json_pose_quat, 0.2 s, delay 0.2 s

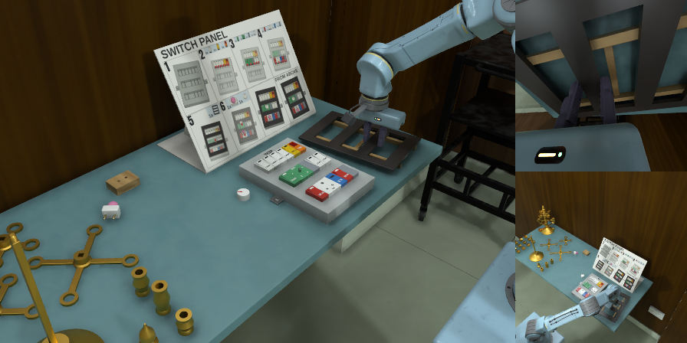R 578 -217 846, 0 0 -100, 99 12 0, 28. Camera 52 750 1475, 57 -60 -57, -73 -69 0
{"arm": {"position": [0.578, -0.217, 0.846], "rotation": [0.002, -0.663, -0.749, -0.001], "gripper": 0.028}}

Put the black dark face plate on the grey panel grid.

{"arm": {"position": [0.578, -0.215, 0.858], "rotation": [0.002, -0.662, -0.749, -0.001], "gripper": 0.016}}
